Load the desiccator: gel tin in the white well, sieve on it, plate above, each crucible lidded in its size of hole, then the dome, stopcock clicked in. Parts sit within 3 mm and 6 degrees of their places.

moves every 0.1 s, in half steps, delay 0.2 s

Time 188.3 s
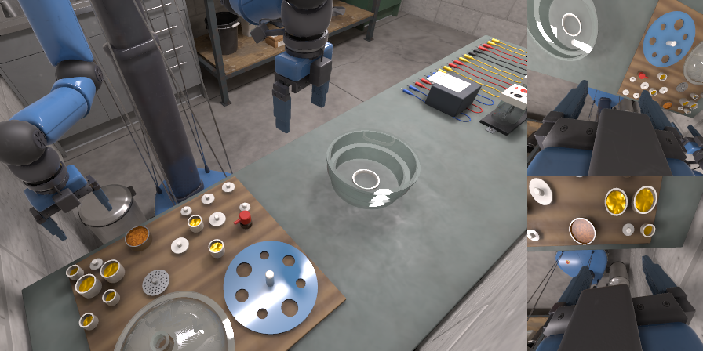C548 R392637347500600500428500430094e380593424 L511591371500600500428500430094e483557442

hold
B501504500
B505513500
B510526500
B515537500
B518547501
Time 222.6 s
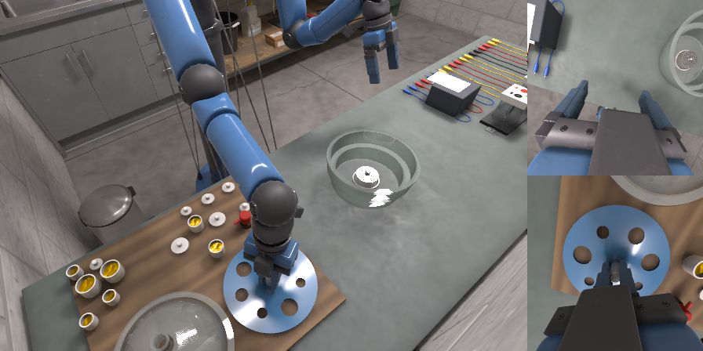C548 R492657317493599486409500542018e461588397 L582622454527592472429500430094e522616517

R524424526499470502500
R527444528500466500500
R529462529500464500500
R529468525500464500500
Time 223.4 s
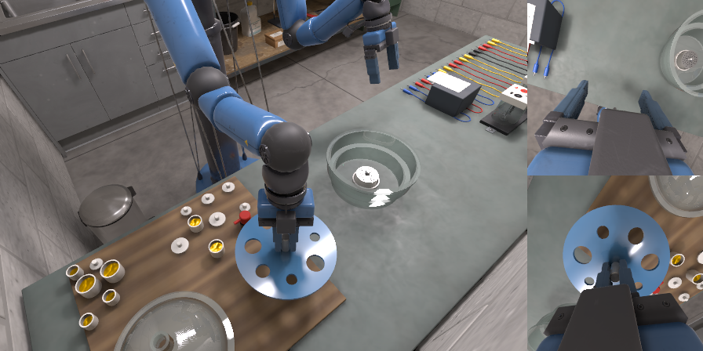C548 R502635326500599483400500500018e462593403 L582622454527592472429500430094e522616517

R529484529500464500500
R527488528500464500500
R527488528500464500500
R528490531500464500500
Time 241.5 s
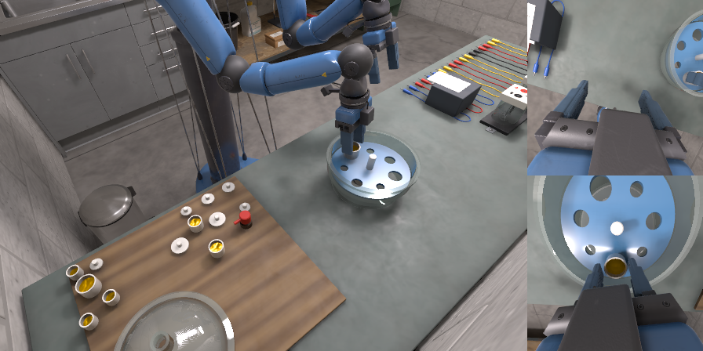C548 R551641401513599489433500426048e473605439 L582622454527592472429500430094e522616517

R426458460500504500500
R411482451499506497504
R405494448496506495500
R407502449495504497500
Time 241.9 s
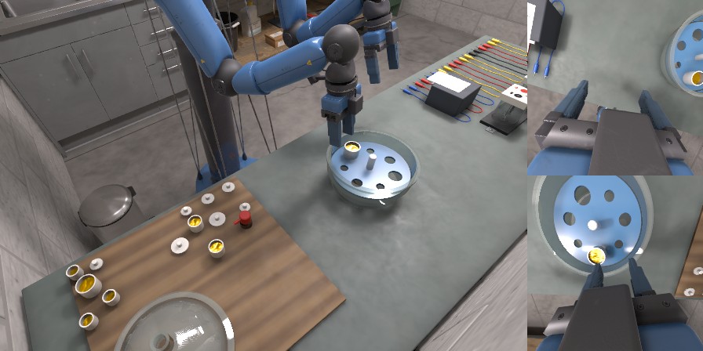C548 R539629394513598488431500427048e470607436 L582622454527592472428500430094e522616517

R406508450497504498500
R406510450498506499500
R407512449497506501500
R407512449499504502500
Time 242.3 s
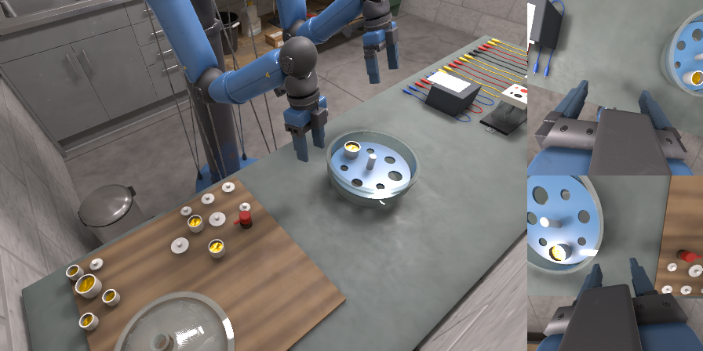C548 R518630383516598485429501430052e457612436 L582621454527592472428500430094e522616517

R406512450501504503500
R406512450501506503500
R406512450500506504500
R406512450501506505500
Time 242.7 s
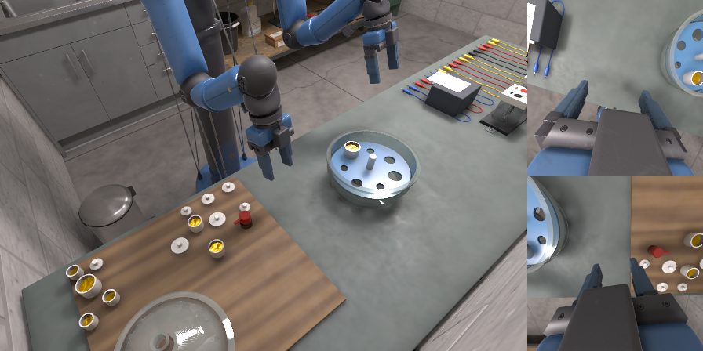C548 R497632372515598485426501432052e447614436 L582621454527592472428500430094e522616517

R406512450502506504500
R407512449
R406512450503504502500
R406510450503506502500
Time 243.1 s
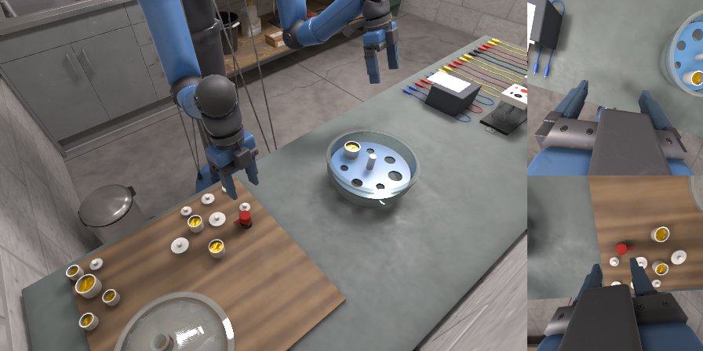C548 R477635361512598486424500435052e441615435 L582621454527592472428500430094e522616517

R406512450501506503500
R407512449499506502500
R407510449499506502500
R406510450499506502500
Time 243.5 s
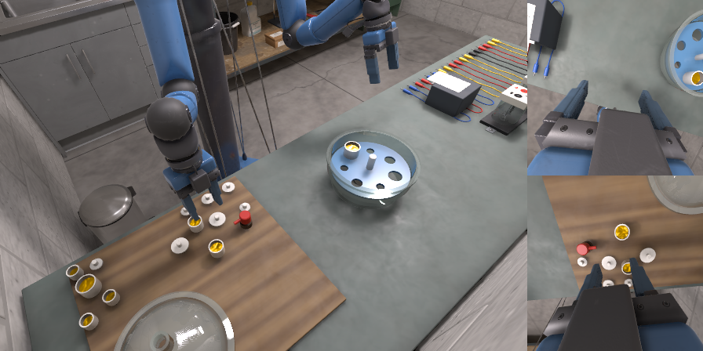C548 R456638350511599487421501438052e436614430 L582621454527592472428500430094e522616517

R407510449499506502500
R409512450
R407512449499504502500
R406510450500506500500
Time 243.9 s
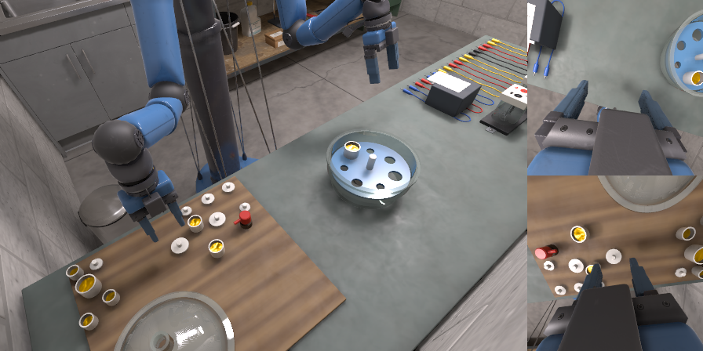C548 R435641339510599487419500441052e431611423 L582621454527592472429500430094e522616517

R406510450500506500500
R409510450499506502500
R411510451499506502500
R419508456
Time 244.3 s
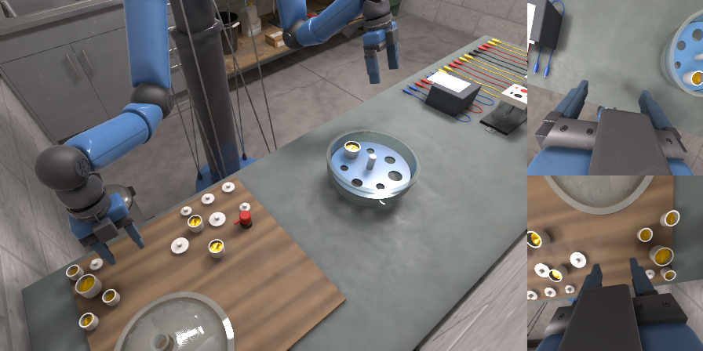C548 R415643328510599487417501444052e423607413 L582621454527592472428500430094e522616517

R434508462499504502500
R451506473
R466502482
R481500489
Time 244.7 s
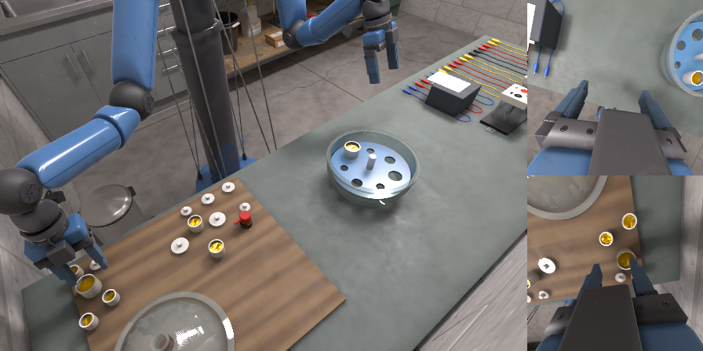C548 R398646319509599486415501447052e416600404 L582621454527592472428500430094e522616517

hold
R500500500
hold
hold
